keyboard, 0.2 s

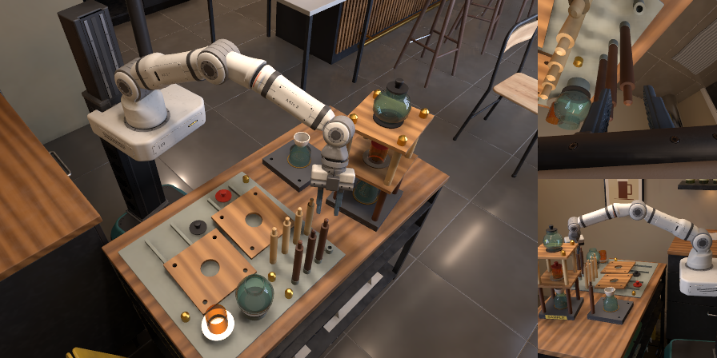R 174 849 673, -6 91 -40, 99 0 -13, 37. Camera 1082, 1 73 68, 100 -2 0

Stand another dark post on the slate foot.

> a1 f23 s10
